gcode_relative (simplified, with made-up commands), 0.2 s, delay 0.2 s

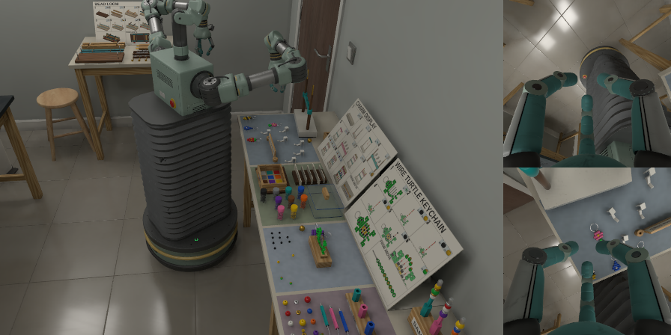R 467 -177 981, 3 -26 -97, -99 -13 0, 29, tips 0 -22 146, 20 11 146, -19 11 146. L 327 318 1036, 0 0 -100, 76 -65 0, 32, tips 0 24 146, 21 -12 147, -21 -12 147. Base. Camera -779 -1513 1867, 50 62 -61, 79 -61 3

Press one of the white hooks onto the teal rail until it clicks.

T1 G91 G1 X-0.2 Y-0.3 Z0.1
T2 G91 G1 X-0.2 Y-0.3 Z0.2
M100 (base) 5.2 6.7 -4.9
